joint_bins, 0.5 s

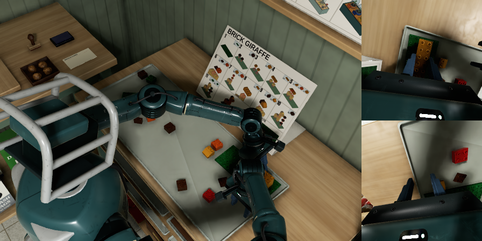R joints 115 37 -124 105 -74 68 53, 449 -173 71, -1 0 -100, -10 100 0, 43. L joints 94 -8 -107 39 119 -65 -40, 586 -107 71, 5 -34 -94, -99 -14 -1, 30. Torso joints 336. Base. Camera -1 -532 1140, 35 54 -77, 83 -55 -1

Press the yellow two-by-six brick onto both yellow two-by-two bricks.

128 128 128 128 128 128 128 101 127 127 129 125 128 127 126 99 128 128 128 128
